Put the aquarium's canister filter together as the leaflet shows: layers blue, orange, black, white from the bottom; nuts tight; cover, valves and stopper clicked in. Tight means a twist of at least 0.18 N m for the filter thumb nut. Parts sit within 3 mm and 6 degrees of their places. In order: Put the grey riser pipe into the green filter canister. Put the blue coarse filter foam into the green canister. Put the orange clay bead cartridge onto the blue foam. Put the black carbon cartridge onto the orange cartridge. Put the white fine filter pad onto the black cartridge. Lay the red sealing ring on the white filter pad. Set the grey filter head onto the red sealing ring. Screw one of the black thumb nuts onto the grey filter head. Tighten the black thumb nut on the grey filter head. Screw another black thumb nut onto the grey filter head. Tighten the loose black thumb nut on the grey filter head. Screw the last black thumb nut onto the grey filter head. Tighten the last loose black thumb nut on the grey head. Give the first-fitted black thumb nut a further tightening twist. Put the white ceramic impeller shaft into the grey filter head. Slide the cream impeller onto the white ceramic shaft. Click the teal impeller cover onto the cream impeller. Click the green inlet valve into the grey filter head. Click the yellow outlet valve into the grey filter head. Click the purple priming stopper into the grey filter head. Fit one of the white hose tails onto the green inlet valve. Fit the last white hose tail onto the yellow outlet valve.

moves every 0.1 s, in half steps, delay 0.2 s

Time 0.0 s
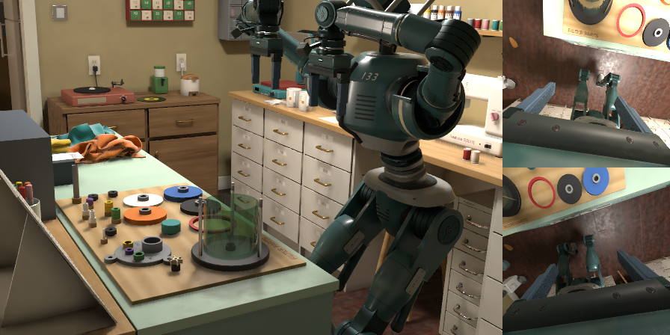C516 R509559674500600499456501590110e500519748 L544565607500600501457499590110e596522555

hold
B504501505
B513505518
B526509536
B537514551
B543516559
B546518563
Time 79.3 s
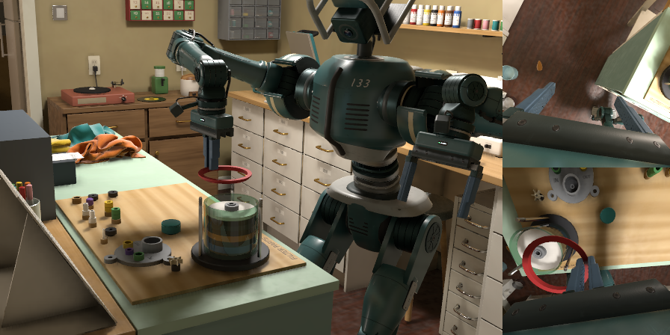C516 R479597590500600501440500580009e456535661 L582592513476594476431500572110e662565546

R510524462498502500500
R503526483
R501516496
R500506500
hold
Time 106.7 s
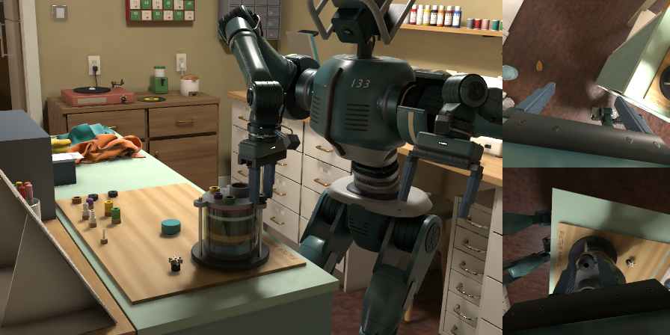C516 R506603560499600500448499415037e490520627 L582592513476594476431500572110e662566546

R500502500500382500500
R500500500500384500500
R500500500502384500500
R500500500502384500500
R500502500500382500500e486518500
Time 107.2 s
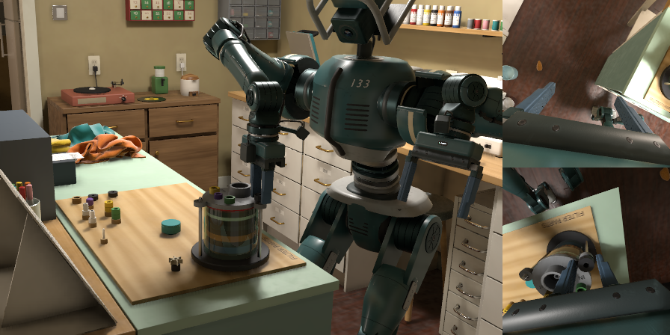C516 R506603560499600500562500422037e481529628 L582592513476594476431500572110e662566546

R500500500500382500500
R500500500502384500500
R500500500502384500500
R500500498502382500500
R500500500502384500500
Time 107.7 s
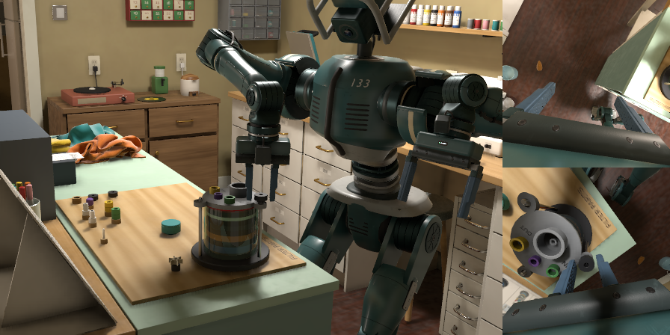C516 R505603560499600500598501522037e477535628 L582592513476594476431500572110e662565546

R500500500502384500500
R500500500500382500500
R500502500502384500500e494512501
R502500500502384500500
R502500500502382500500
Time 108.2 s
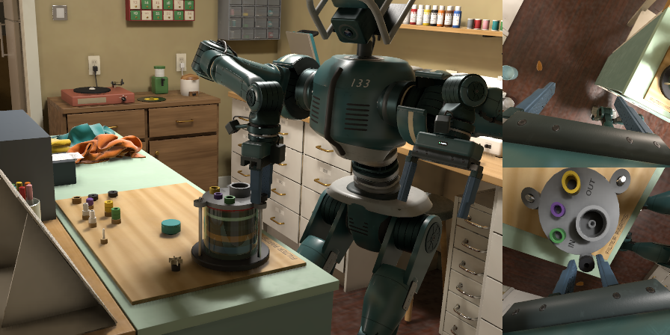C516 R505603560499600500534501594037e475540628 L582592513476594476431500572110e662565546

R500500500502396500500
R500500500502414500500
R500500500500444500481
R500500500500476500500
hold
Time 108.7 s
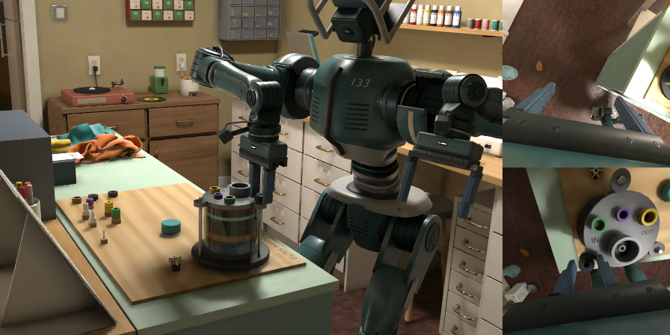C516 R506603560499600500435499576037e474544628 L582592513476594476431500572110e662565546

hold
hold
hold
R500500500500526500491
R500500500500574500500
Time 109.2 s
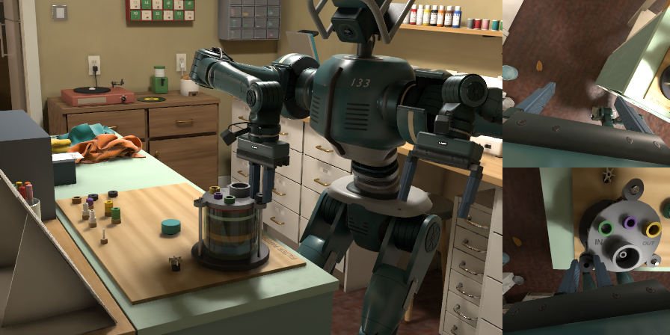C516 R506603560499600500431499572026e474544628 L582592513476594476431500572110e662565546

R500500500498606500500e506482501
R500500500498614500500
R500500500498614500500
R500500500498616500500
R500500500496618501500e506478501
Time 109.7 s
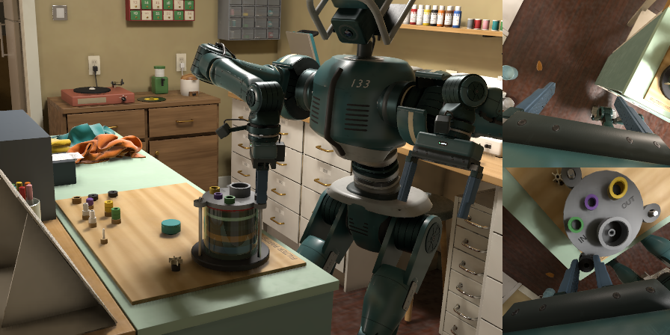C516 R506603560499600500515500599026e475540628 L582592513476594476431500572110e662566546

R500500500496618503500
R500500500498616502500
R500500500498616500500
R500500500498618502500e514474502
R500500498498618502500
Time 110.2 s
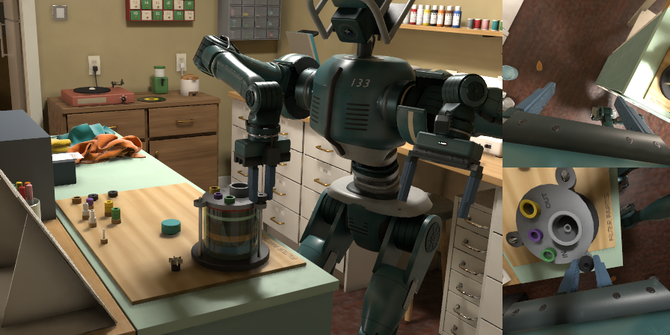C516 R506603560500600500591500541026e477536628 L582592513476594476431500572110e662565546

R500500498498614502500
R500500500498614502500
R500500500498618502500
R500500500498618502500e524470496
R500500500498616502500
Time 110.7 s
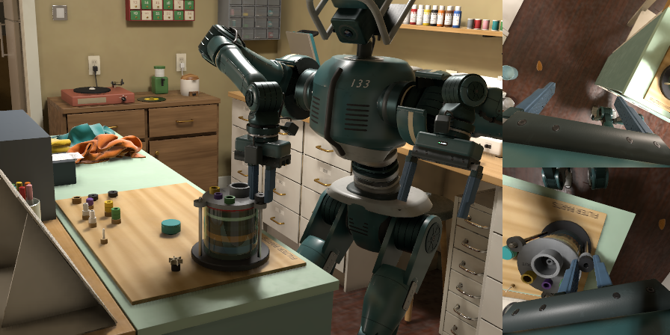C516 R506603560500600500569500427026e481529628 L582592513476594476431500572110e662566546

R500500500498616502500
R498500500500616502500
R498500500500616502500
R498500500498606502500
R498500500498586502500e528476497
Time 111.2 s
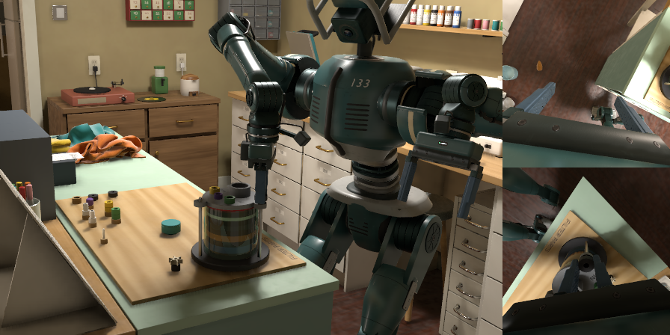C516 R506603560499600500476500403026e486523628 L582592513476594476431500572110e662565546

R498500500498556502500
R498500500500524502500
hold
hold
R498500500500500500511
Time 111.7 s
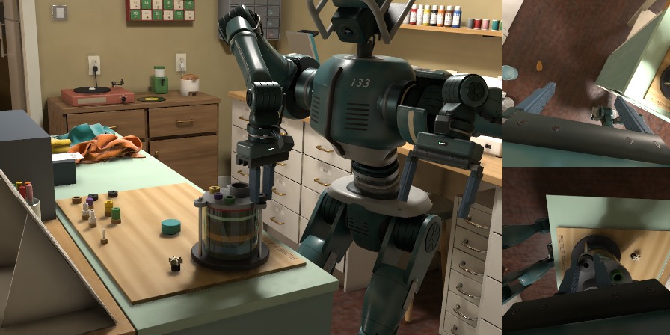C516 R506603560499600500428500430026e491519627 L582592513476594476431500572110e662565546

hold
hold
R502500500
R502500500500492502500
R500500500500450500500
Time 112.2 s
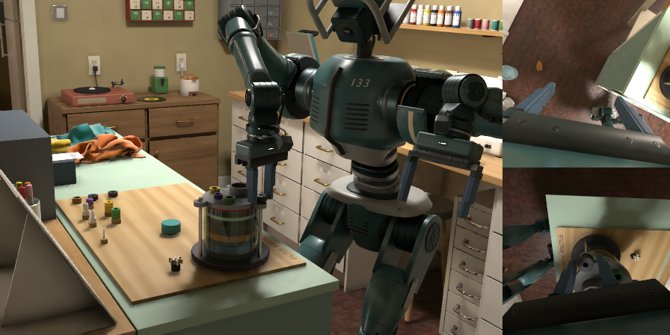C516 R505603560499600500428500430037e491519627 L582592513476594476431500572110e662565546

R500500500500406500500
R500500500500388500500
R502500500502384500500
R500502500502384500500
R498502500502384500500
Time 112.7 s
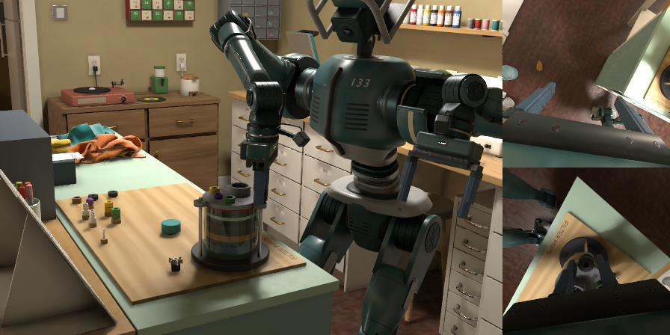C516 R506603560499600500502500400037e485524627 L582592513476594476431500572110e662565546

R500500500502384500500
R500500500500384500500
R500500500500384500500
R500500500502386500500
R500500500502384500500e490518500
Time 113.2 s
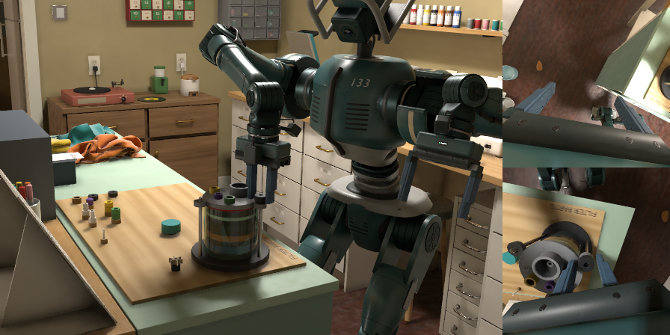C516 R506603560499600499585501448037e480530628 L582592513476594476431500572110e662565546

R500500500502382500500
R502500500502384500500
R500500500502386500500
R500500500502384500500
R500500500502384500500
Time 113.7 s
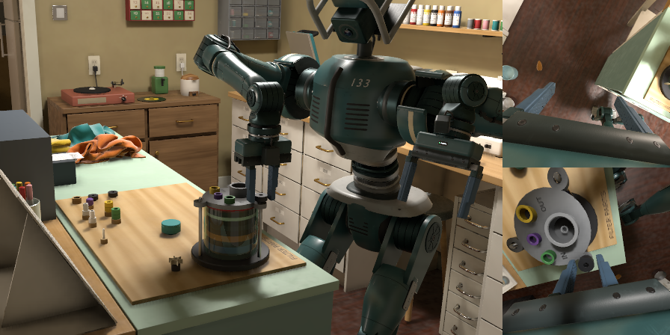C516 R506603560499600500579501562037e476537628 L582592513476594476431500572110e662565546

R500502500502386500500
R500500500502384500500e496510501
R500500500502382500500
R500500500502388500500
R500500500502404500500
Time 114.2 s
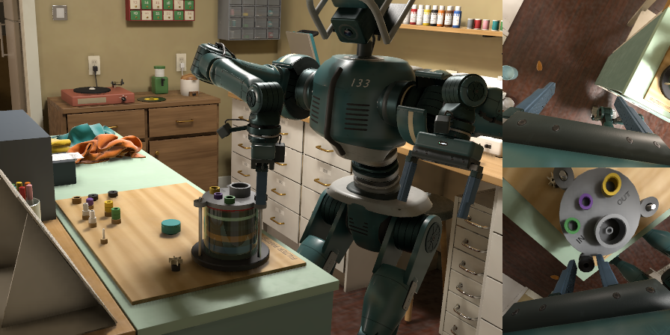C516 R506603560498600500491500600037e475541628 L582592513476594476431500572110e662565546

R500500500500428498481
R500500500500460500500
R500500500500486500500
hold
R500500500
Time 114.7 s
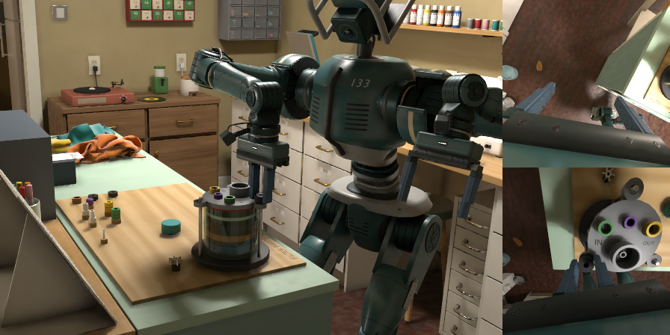C516 R506603560499600500431499572027e474544628 L582592513476594476431500572110e662565546

hold
R500500500500508500491
R500500500500550500500
R500500500500594500500
R500500500498614500500e504484501
R500500500498616500500
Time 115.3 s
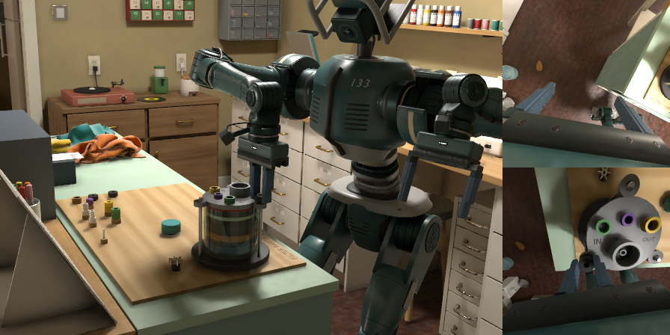C516 R506603560499600500451500587026e474543628 L582592513476594476431500572110e662565546

R500500500498618500500
R500500500498616500500e508478501
R500500500498616502500
R500500500496618503500
R500500500496618503500
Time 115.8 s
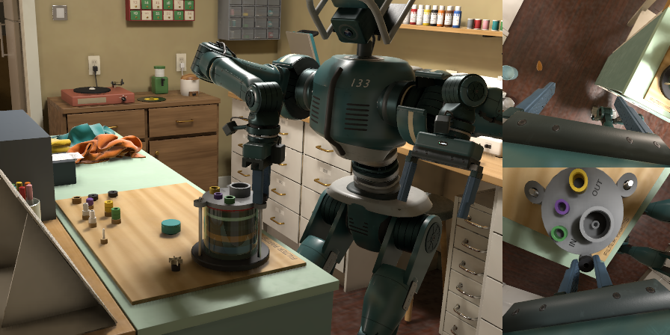C516 R506603560500600501546500589026e475539628 L582592513476594476431500572110e662566546

R500500500498618502500
R500500500498616502500e514474500
R500500500498616502500
R500500500498618502500
R500500500498616502500
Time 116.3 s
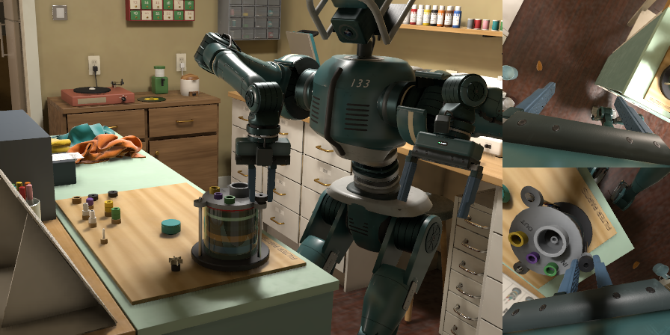C516 R506603560500600500599500485026e479532628 L582592513476594476431500572110e662565546

R500500500498616502500e522470498
R500500500498616502500
R500500500498616502500
R500500500500618500500
R500500500498618500500
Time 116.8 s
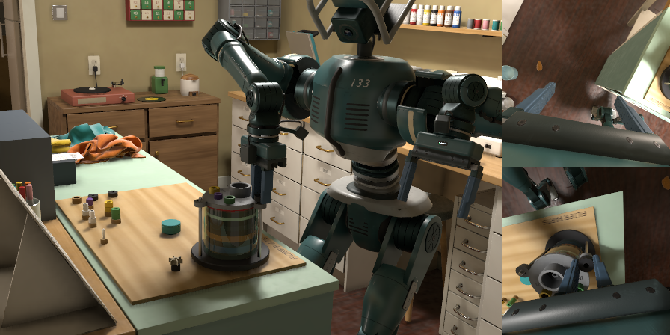C516 R506603560499600500532500405026e484525628 L582592513476594476431500572110e662565546

R498500500498612500500
R498500500498596500500
R498500500498572502500e526480498
R498500500500542502500
R500500500500514502500
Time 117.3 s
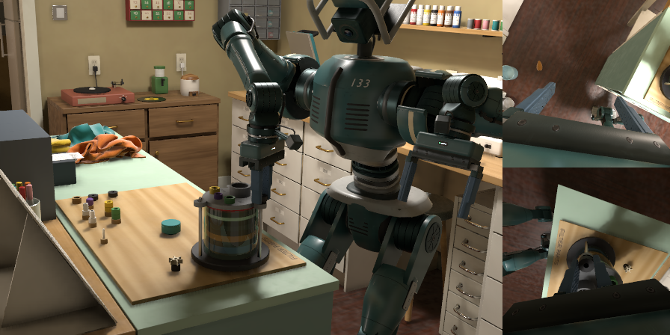C516 R506604560500600500443500418026e489521627 L582592513476594476431500572110e662565546

hold
hold
R498500500500500500511
hold
R500500500
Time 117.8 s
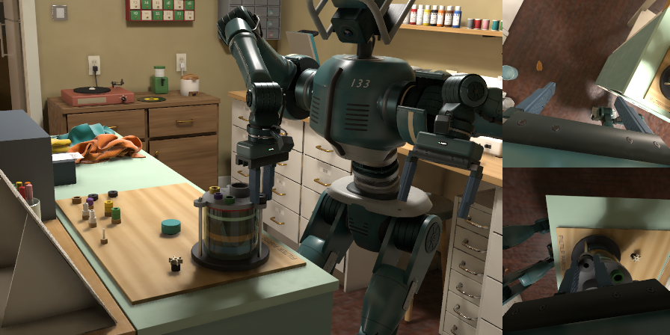C516 R506604560499600500428500431026e491519627 L582592513476594476431500572110e662566546

hold
R500500500500492502500
R500500500500450500500
R500500500500406500500
R500500500500386500500
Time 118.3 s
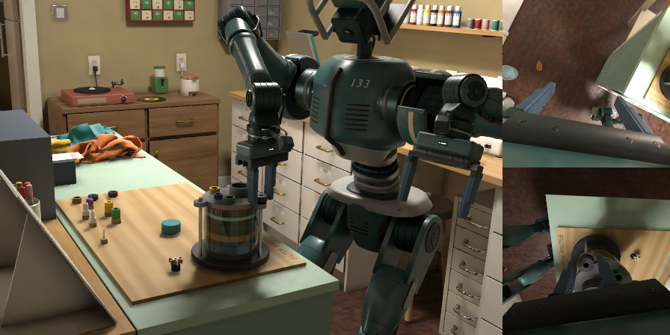C516 R505604560499600500430499429037e491519627 L582592513476594476431500572110e662566546

R500500500502384500500
R500502500502386500500
R500500500502386500500
R500500500502384500500
R500500500500384500500
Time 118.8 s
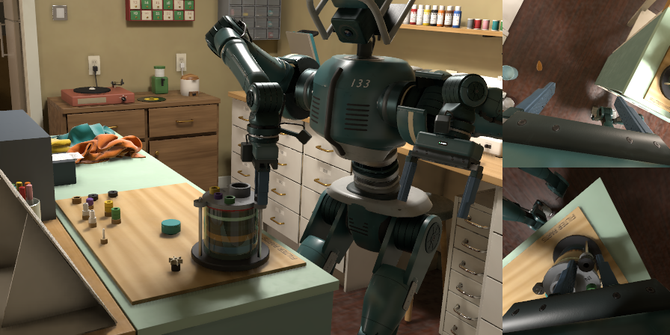C516 R506604560499600500523500403037e483526628 L582592513476594476431500572110e662566546

R500500500500384500500
R500500500502382500500e488520500
R500500500502384500500
R500500500502384500500
R500500500502382500500
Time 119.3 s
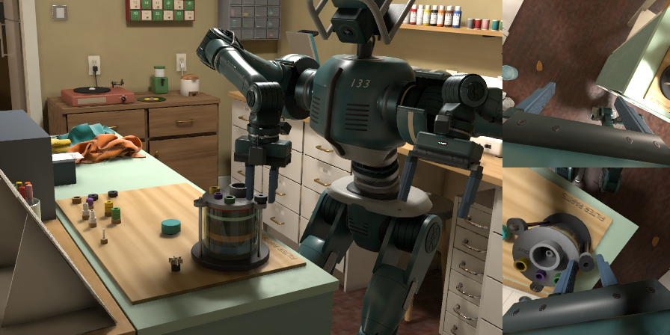C516 R505604560499600500599501488037e478534628 L582592513476594476431500572110e662566546

R500502500502382500500
R500502500502382500500
R500500500502384500500e494512501
R500500500502386500500
R502500500502384498500
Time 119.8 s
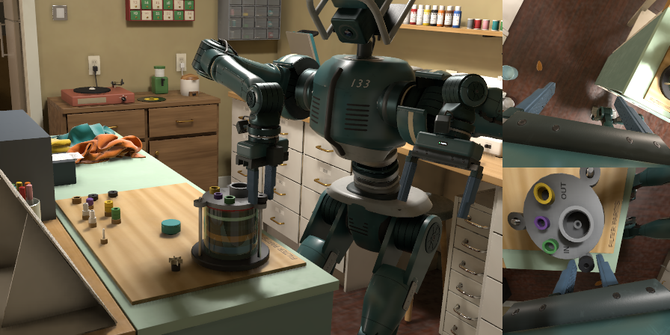C516 R506604560499600500562501578037e475539628 L582592513476594476431500572110e662566546

R500500500502382498500
R500500500500386500500
R500500500500406500500
R500500500502428500481
R500500500502460500500
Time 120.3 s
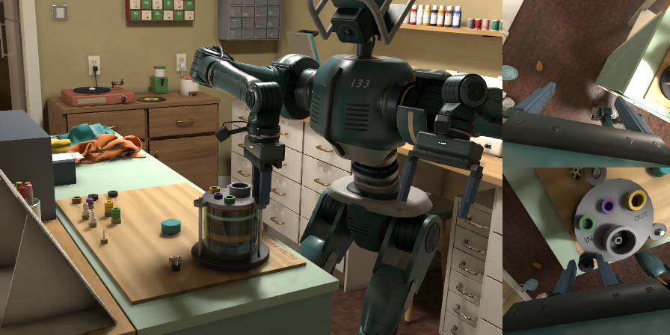C516 R506604560499600499451500587037e473544628 L582592513476594476431500572110e662566546

R500500500500488500500
R500500500
R500500500500508500500
R500500500498548500500
R500500500498594500500e504482501
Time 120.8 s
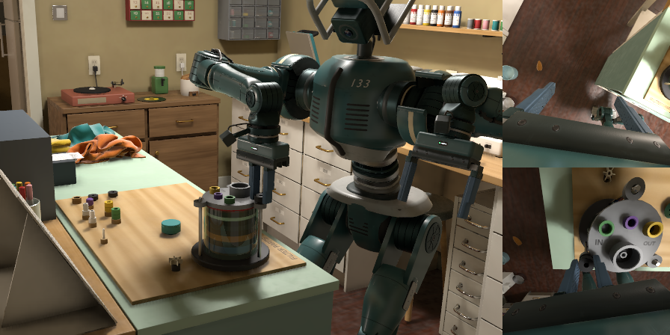C516 R506604560499600500431500572026e473545628 L582592513476594476431500572110e662566546

R500500500498614500500
R500500500498614500500
R500500500498616500500
R500500500498618502500e508478501
R500500500498616502500
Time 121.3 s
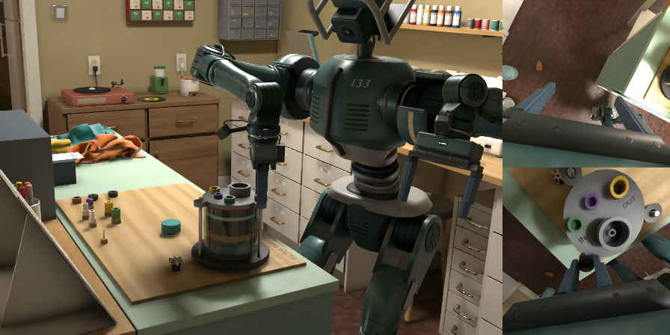C516 R506604560499600500504500600026e474541628 L582592513476594476431500572110e662566546

R500500500498618502500
R500500500496618503500
R500500500496616503500e511476502
R500500500498616502500
R500500500498616502500
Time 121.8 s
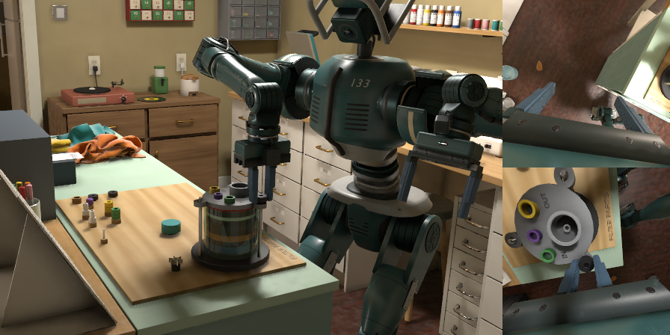C516 R506604560499600500592500540026e476537628 L582592513476594476431500572110e662565546

R500500500498614502500e516474499
R500500500498616502500
R500500500498618502500
R500500500498616500500
R500500500498616500500e524472496
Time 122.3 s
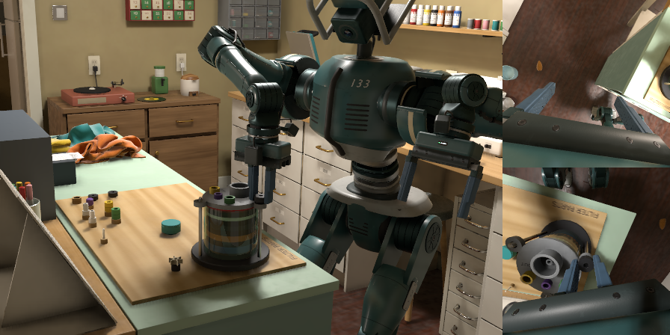C516 R506604560499600500577500436026e480530628 L582592513476594476431500572110e662566546

R500500500498616500500
R500500500498616500500
R500500500498610502500
R500500500498588502500
R500500500498562500500
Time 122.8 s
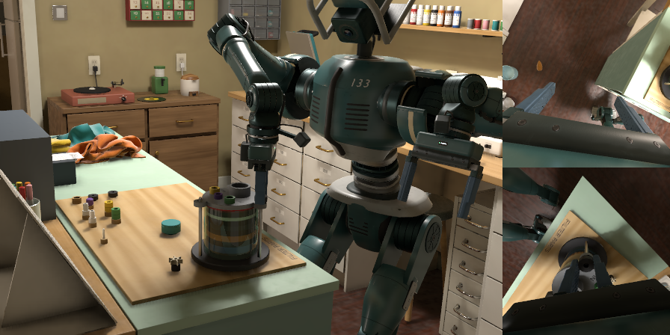C516 R506604560499600500475500403026e486523627 L582592513476594476431500572110e662565546

R500500500498532500500
R500500500500510500500
hold
hold
R500500500500500500511
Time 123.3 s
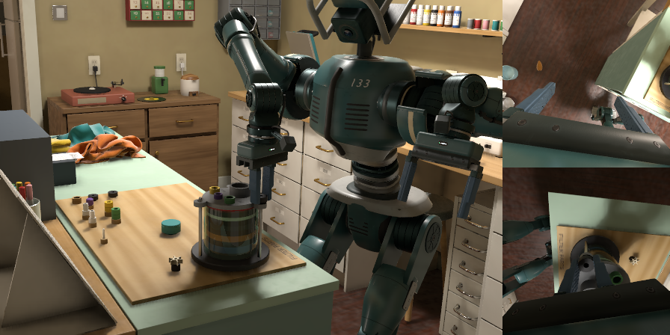C516 R506604560499600500432499426026e489520627 L582592513476594476431500572110e662565546

hold
hold
hold
R500496500
R498480500
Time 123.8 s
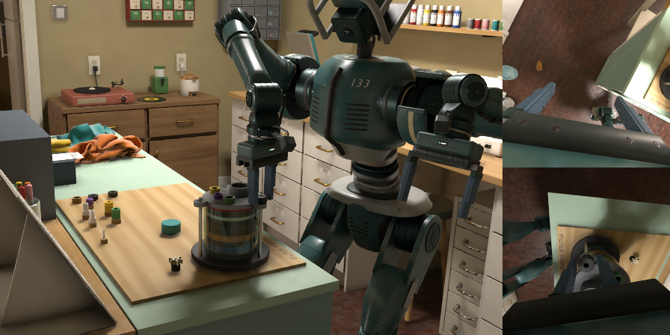C516 R506604560499600500432499427037e489520627 L582592513476594476431500572110e662565546

R496462503500498500500
R489450510500496500500
R477448518500494500500
R461464533500490500500
R445484548500488500500
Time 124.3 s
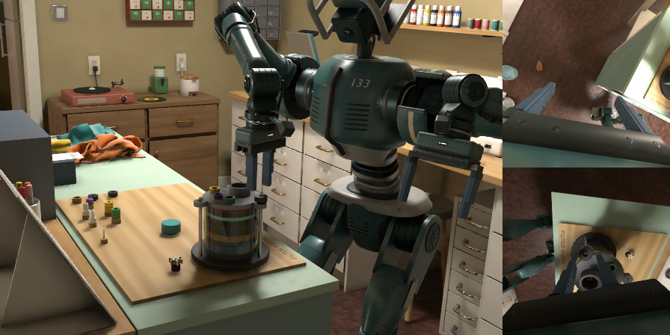C516 R503594562499600500434499424037e488516632 L582592513476594476431500572110e662565546

R431504558500488500500
R423518564500486500503
R422524568502486500500
R422526568502486500500e442518566
R422526568502486500500e435536572
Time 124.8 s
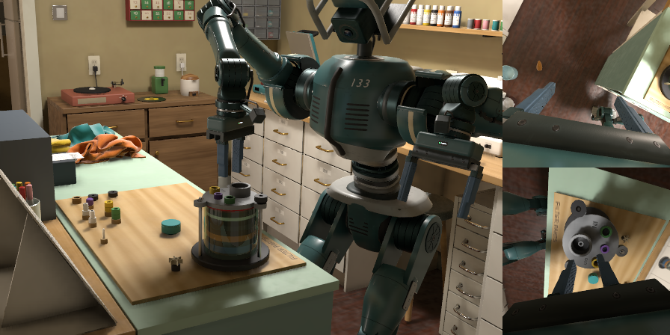C516 R487594576499600499443499418040e478514644 L582592513476594476431500572110e662565546

R421528570500486500500e434546576
R418528568500486502500e440552579
R422526566502486502500e453548573
R420526568502486500500e460552576
R420526568500486500503e472544574
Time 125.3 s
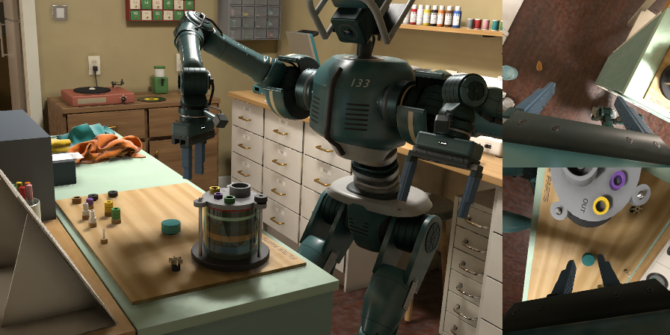C516 R463602597499600500456499410040e458526669 L582592513476594476431500572110e662565546

R422526568500486500500e481536568
R422526568502486502500e483546568
R422526568502486502500
R420526568500486500500
R422524568500486500500
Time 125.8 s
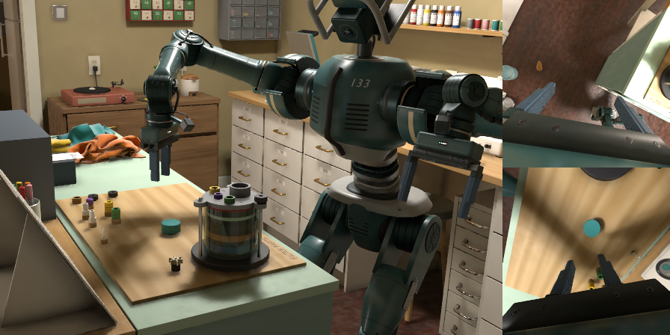C516 R441610616499600500469500405043e452539688 L582592513476594476431500572110e662566546

R422526568502486500500e498540547
R422526568502486500500e501534540
R422528568500486500503
R422526566500486502500
R422526568500486502500
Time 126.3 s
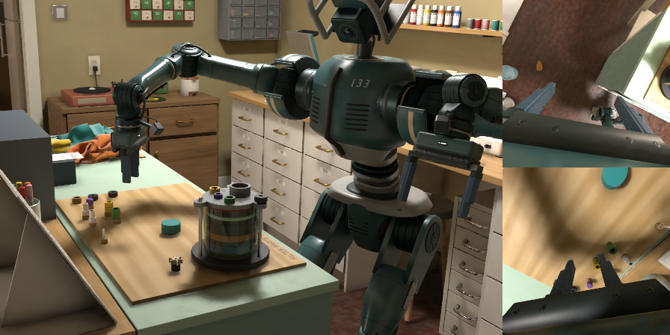C516 R419617635500600500483500402046e452548700 L582592513476594476431500572110e662566546

R422526568500486500500
R424526566502486500500
R429524563502486500500
R438524553500488500500
R456522538500490502500
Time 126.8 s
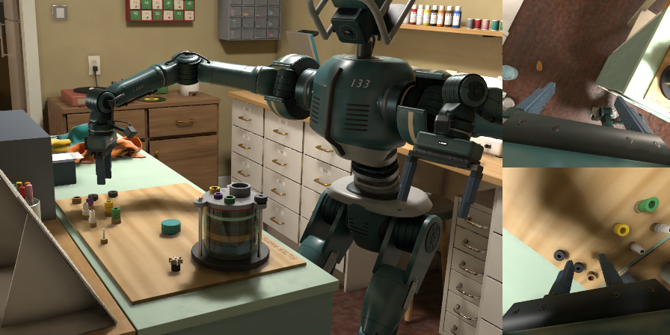C516 R399623652500600500495500400046e452552702 L582592513476594476431500572110e662566546

R475518520500494502500
R489510508
hold
hold
R500500500
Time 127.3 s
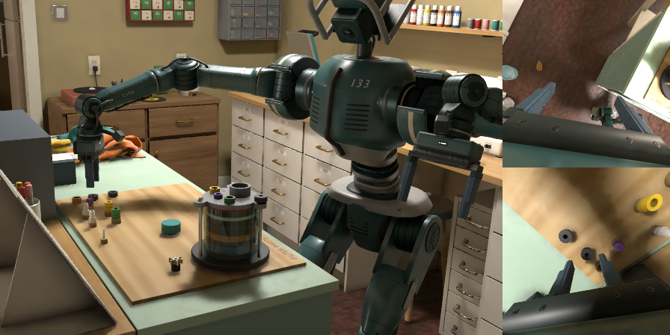C516 R391628659500600500501500400046e451556700 L582592513476594476431500572110e662566546

R500504500500500500497
R500520498
R497536496
R498540498
R500536500
R500526500
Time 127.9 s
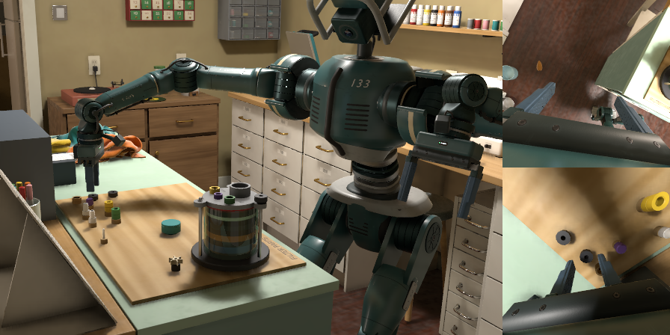C516 R391632659500600500501500400043e451558699 L582592513476594476431500572110e662566546

R500518500
hold
R500502500
R500500500500500500475
hold
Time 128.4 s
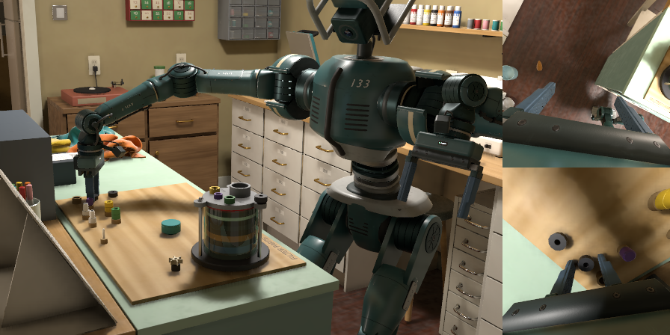C516 R390639659499600500501500400043e450561697 L582592513476594476431500572110e662566546

hold
hold
hold
hold
R500502500500500500491
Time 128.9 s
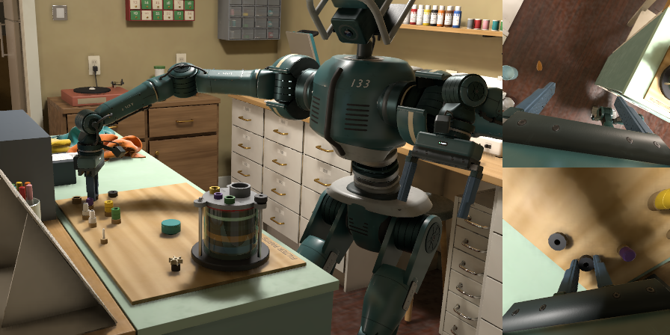C516 R390639658499600500501500400026e450561697 L582592513476594476431500572110e662566546

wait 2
R502488498500498500500
R505472495500494500500
R513460484500476498500e501478504
R527456467500454498500e503472506
R542458446500436500500
R556462434500426500500
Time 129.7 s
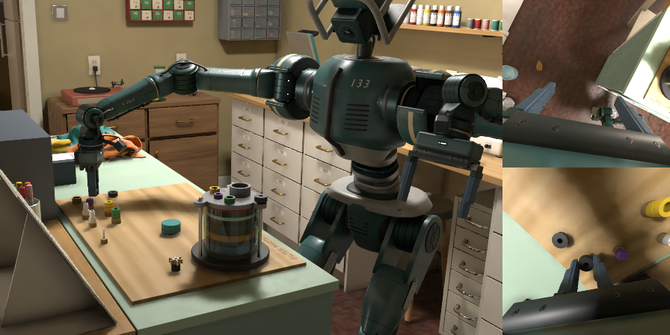C516 R393632656500600500514500401026e451556699 L582592513476594476431500572110e662566546

R562466425500420498500
R562472423502418498500
R564474420500418498500
R566474420500418498500
R566474422500418498500e495482460
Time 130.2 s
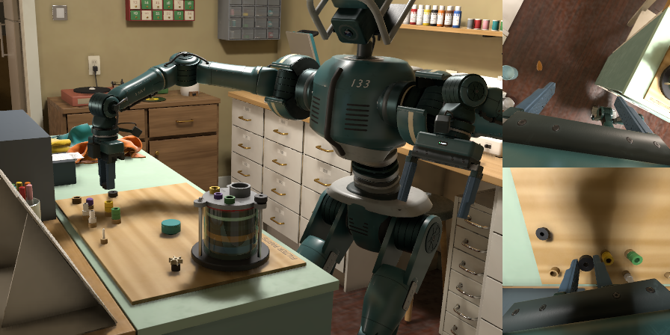C516 R407623639499600500572501431026e451552697 L582592513476594476431500572110e662566546

R566474422500418498500e497482456
R566474420500418498500e498486452
R564474422500418498500e499488447
R564474422500416498500e503482443
R566474422500416498500e504486439
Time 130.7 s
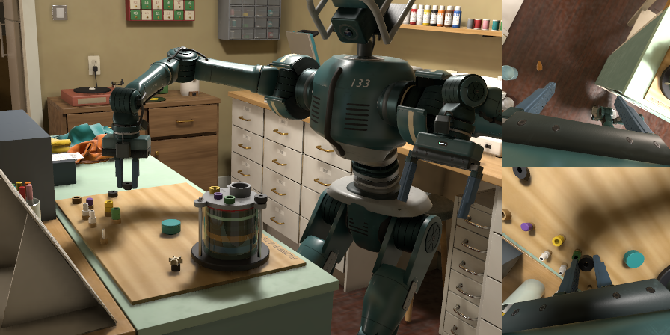C516 R427615615500600500599500511026e450548683 L582592513476594476431500572110e662565546

R566474422500420498500
R564476422500420498500
R564474422500418498500
R566474420500416500500
R566474422500418500500
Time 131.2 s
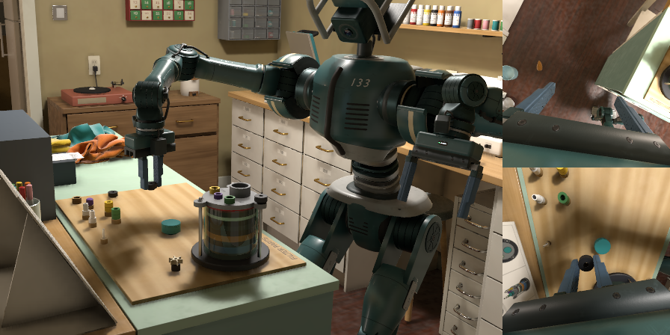C516 R445608593500600500562500579026e452545665 L582592513476594476431500572110e662565546

R566474422500416498500
R564474422500416498500
R564476422500418500500
R559478429498426500500
R551484441498436500500e539494441
